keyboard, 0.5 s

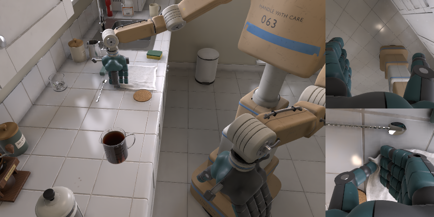R -255 789 1097, 1 100 4, 0 -4 100, 8, tips 0 -22 180, 43 12 183, 14 12 183, -14 12 183, -43 12 183. L 180 635 323, 0 100 0, -65 0 76, 156, tips 0 97 180, 43 -93 183, 14 -93 183, -14 -93 183, -43 -93 183. Camera 817, 0 67 74, 100 0 0

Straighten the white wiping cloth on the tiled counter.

R> r26 w15 x8 thumb 0 0 1 index 0 -6 0 middle 0 -6 0 ring 0 -3 0 little 0 -6 0
